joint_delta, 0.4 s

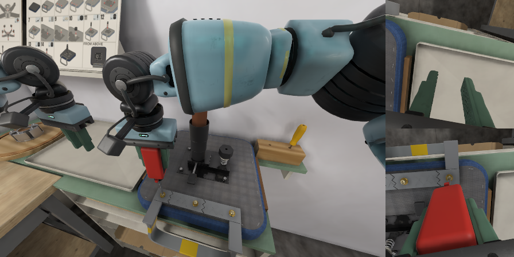R joints 144 -2 -100 86 -59 81 -91, 405 94 228, 2 2 -100, 9 100 2, 42. L joints 144 57 -105 104 -71 98 -149, 463 318 233, -1 1 -100, 26 96 0, 32. Torso joints 438. Base. Head 0 35. Camera 184 0 486, 82 0 -57, 0 -100 0

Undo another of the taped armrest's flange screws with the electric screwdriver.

R495499497503495496491490 L501499500498500501499500 B500500500 E500500
